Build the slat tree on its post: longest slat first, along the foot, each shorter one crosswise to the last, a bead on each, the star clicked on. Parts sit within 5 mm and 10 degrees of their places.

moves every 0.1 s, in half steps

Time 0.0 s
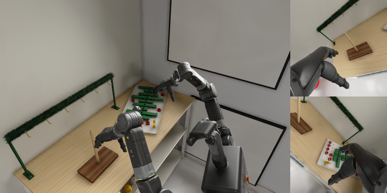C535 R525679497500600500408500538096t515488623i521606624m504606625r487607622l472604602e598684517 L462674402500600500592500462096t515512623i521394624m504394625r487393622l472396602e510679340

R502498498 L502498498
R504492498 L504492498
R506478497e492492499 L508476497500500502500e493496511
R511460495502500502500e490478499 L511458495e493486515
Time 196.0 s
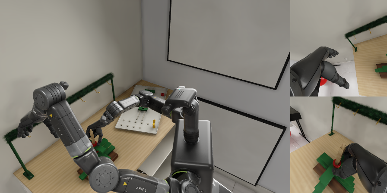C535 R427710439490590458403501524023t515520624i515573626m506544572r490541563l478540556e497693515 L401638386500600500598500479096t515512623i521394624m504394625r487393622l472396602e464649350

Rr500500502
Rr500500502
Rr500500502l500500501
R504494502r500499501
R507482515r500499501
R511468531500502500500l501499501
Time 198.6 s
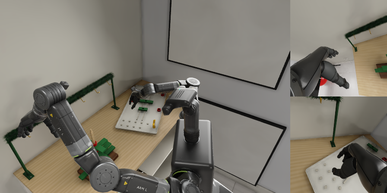C535 R474722537459590486469500595023t515520624i516573626m506543574r490540566l479539560e577687541 L401637386500600500598500479096t515512623i521394624m504394625r487393622l472396602e463649350

R555526602502536498500
R555526604502536498500e539492488
R555528602500536500500
R555530604500536500500
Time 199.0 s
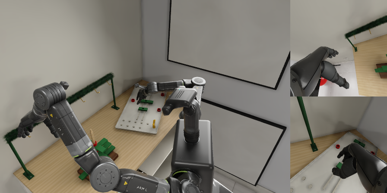C535 R484728558458591496493500600023t515520624i516573626m506543574r490540566l479539560e586685538 L401638386500600500598500479096t515512623i521394624m504394625r487393622l472396602e464649350

R553532599500536500500
R551538597502534500500
R546542587502530500500
R539544572502526498500
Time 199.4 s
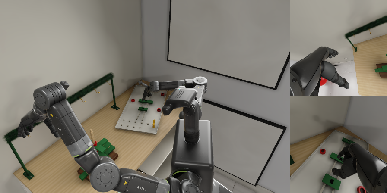C535 R494735577458591506515500599023t515520624i516573626m506543574r490540566l479539560e588683537 L401637387500600500598500479096t515512623i521394624m504394625r487393622l472396602e464649350

R527540551500520500500
R517532530500512500500
R509516513
hold
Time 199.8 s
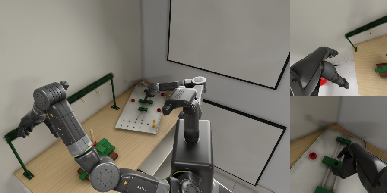C535 R498742585459591510524501597023t515520624i516573626m506543574r490540566l479539560e587683537 L401637387500600500598500479096t515512623i521394624m504394625r487393622l472396602e464649350

hold
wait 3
R498498496
hold
hold
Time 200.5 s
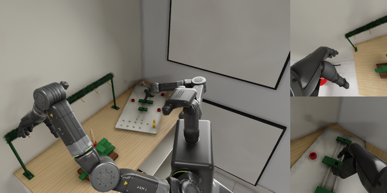C535 R497742585459591510524500597023t515520624i516573626m506543574r490540566l479539560e587684538 L401637386500600500598500479096t515512623i521394624m504394625r487393622l472396602e464649350

hold
R503508508
R504520516
R505532514
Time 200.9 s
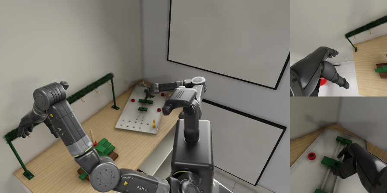C535 R498744587459591510524500597023t515520624i516573626m506543574r490540566l479539560e586684538 L401637386500600500598500479096t515512623i521394624m504394625r487393622l472396602e464649350

R502534504
R502528500502500500500
R502520498
R502510498
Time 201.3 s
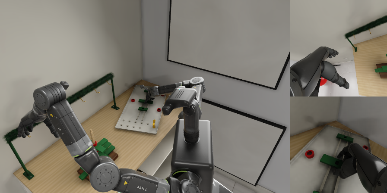C535 R498751588459591510524500597023t515520624i516573626m506543574r490540566l479539560e585684538 L401637387500600500598500479096t515512623i521394624m504394625r487393622l472396602e464649350

hold
hold
Rt500503500i500497500
Rt500505500i500495500
Ri500494500
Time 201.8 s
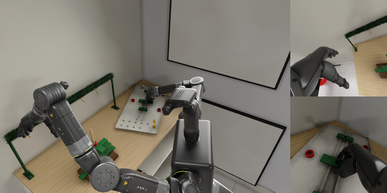C535 R498751588459591510524500597018t516524624i516570626m506543574r490540566l479539560e585684538 L401637386500600500598500479096t515512623i521394624m504394625r487393622l472396602e464649350

Rt499504500i499494500
Rt500504500i500494500
Rt500503499i500496499
Rt501511497i502488496m500500498r500501498l500500498
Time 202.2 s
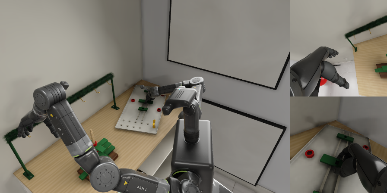C535 R498751588459591510524500597015t515525624i515567626m506543574r490540566l479539559e585684538 L401637386500600500598500479096t515512623i521394624m504394625r487393622l472396602e464649350

Rt502519494i503481493m500500497r500500497
Rt502522493i503480493m500500497r500500497l501500497
Rm500500497r500500497
Rm500500497r500500497l501501497
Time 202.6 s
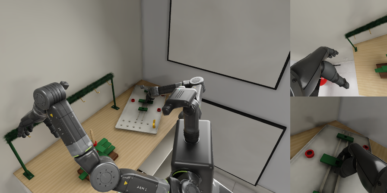C535 R498751588459591510524500597013t515526624i515565625m507544570r490540562l479539556e585684538 L401637387500600500598500479096t515512623i521394624m504394625r487393622l472396602e464649350

Ri503480493m500500497r500500497
Rm500500497r500500497l500500498
Rm500500497r500500497l500500498
R502486498
R502468498m500500497r500501498l500501498
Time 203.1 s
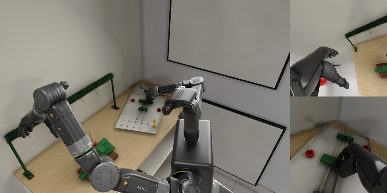C535 R498751588459591510524500597013t515526624i515565625m507544566r491540559l479540553e585684538 L401637387500600500598500479096t515512623i521394624m504394625r487393622l472396602e464649350

R495446486500496500500
R483432466500490500500
R469426441500484500500m500501498r499501499l500501499
R457426420500480500500e502506500
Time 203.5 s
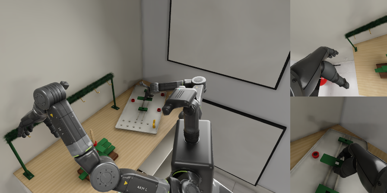C535 R495739582459591508519500598013t515526624i515565625m507544564r490541557l479541552e587683537 L401637387500600500598500479096t515512623i521394624m504394625r487393622l472396602e464649350

R450430407500476500500e494512503
R445436402500474500500r500501499
R445442400500472500500
R445446400500472500500
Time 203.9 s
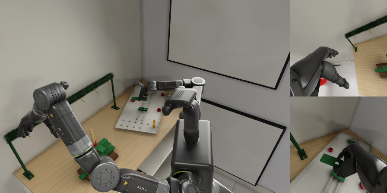C535 R484727564458591501502499600014t515526624i515565625m507545562r490542556l478541551e584685539 L401637386500600500598500479096t515512623i521394624m504394625r487393622l472396602e464649350

R445448398500472500500
R443448398500472500500
R443448396498472500500
R443448396498472500500
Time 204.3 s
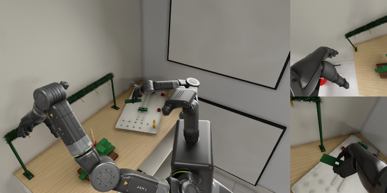C535 R475719547459591495486499599014t515526624i515565625m507545562r490542556l478541551e573688542 L401637386500600500598500479096t515512623i521394624m504394625r487393622l472396602e464649350

R443448396500472500500e413512510
R441448396500472500500e409506508
R443448398500472500500
R443450398500474500500
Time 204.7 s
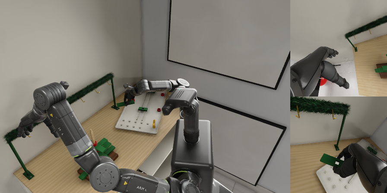C535 R462708524461591486465500594014t515526624i515565625m507545562r490542556l478541551e556690543 L401638387500600500598500479096t515512623i521394624m504394625r487393622l472396602e463649350

R443450398500474500500
R443450396500472500500
R445450396500472500500
R444448394500474500500
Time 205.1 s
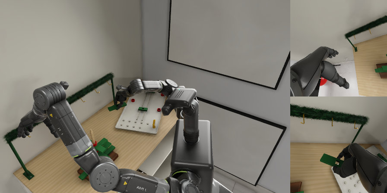C535 R451699505464591479449500586014t515526624i515565625m507545562r490542556l478541551e535689540 L401638387500600500598500479096t515512623i521394624m504394625r487393622l472396602e464649350

R444448394500474500500
R446448394500474502500e408470455
R448448395500476502500
R452448393500478502500
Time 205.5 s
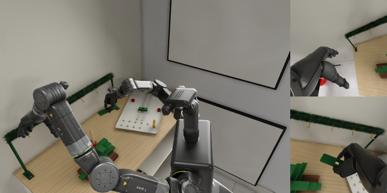C535 R440689484468591473435500576014t515526624i515565625m507545562r490542556l478541551e516684531 L401637386500600500598500479096t515512623i521394624m504394625r487393622l472396602e464649350

R454450391500478500500
R456448389500480500500
R460450388500482500500
R466454386500482502500e437460424
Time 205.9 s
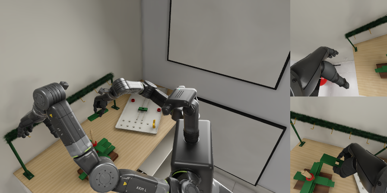C535 R431680463473591470426500567014t515526624i515565625m507545562r490542556l478541551e500677517 L401638386500600500598500479096t515512623i521394624m504394625r487393622l472396602e463649350

R474468387500484502500e447464427
R484486394500484502500
R492506413500486502500
R500518438498490502500
